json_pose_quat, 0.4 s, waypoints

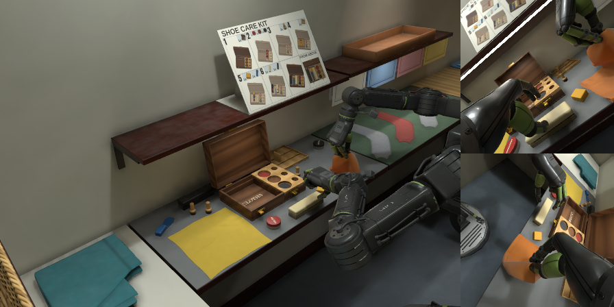R 500 8 128, -1 -32 -95, 7 94 -32, 0, tips 15 37 126, 23 49 125, 8 48 126, -10 43 56, -22 42 51. L 466 220 91, 49 -8 -87, -86 12 -50, 52, tips 15 -13 124, 24 -80 125, 6 -80 125, -10 -40 66, -21 -39 60. Base. Camera -309 1176 913, 69 -54 -48, -64 -77 -6
{"right": {"position": [0.500, 0.008, 0.128], "rotation": [0.002, 0.037, 0.986, -0.162], "gripper": 0.000, "thumb": [0.015, 0.037, 0.126], "index": [0.023, 0.049, 0.125], "middle": [0.008, 0.048, 0.126], "ring": [-0.010, 0.043, 0.056], "little": [-0.022, 0.042, 0.051]}, "left": {"position": [0.466, 0.220, 0.091], "rotation": [0.164, -0.634, 0.729, -0.198], "gripper": 0.052, "thumb": [0.015, -0.013, 0.124], "index": [0.024, -0.080, 0.125], "middle": [0.006, -0.080, 0.125], "ring": [-0.010, -0.040, 0.066], "little": [-0.021, -0.039, 0.060]}, "base": [0.000, 0.000, 0.000]}

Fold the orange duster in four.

{"right": {"position": [0.500, 0.009, 0.165], "rotation": [0.001, 0.091, 0.994, -0.053], "thumb": [0.017, 0.059, 0.118], "index": [0.021, 0.040, 0.122], "middle": [0.006, 0.038, 0.121]}, "left": {"position": [0.466, 0.219, 0.091], "rotation": [0.165, -0.634, 0.729, -0.198], "thumb": [0.015, -0.014, 0.124], "little": [-0.021, -0.039, 0.059]}}
